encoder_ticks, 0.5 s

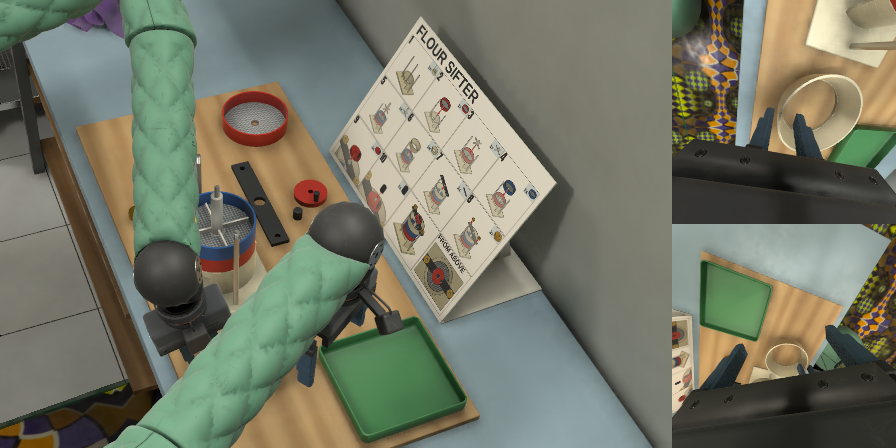R joints 103 28 -94 86 -79 93 92, 859 -55 216, -1 0 -100, -55 -84 0, 110. L joints 111 28 -115 117 87 -73 22, 685 28 68, 21 9 -97, 89 40 23, 28. Torso joints 562. Base. Camera 779 -906 1369, 5 68 -73, 100 0 7
3219,2362,981,3028,1151,3104,3089,110,3307,2369,740,3381,3033,1213,2298,28,562,0,0,2048

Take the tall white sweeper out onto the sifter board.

3219,2362,981,3028,1150,3103,3089,110,3376,2454,786,3380,3167,1158,2182,36,562,0,0,2048
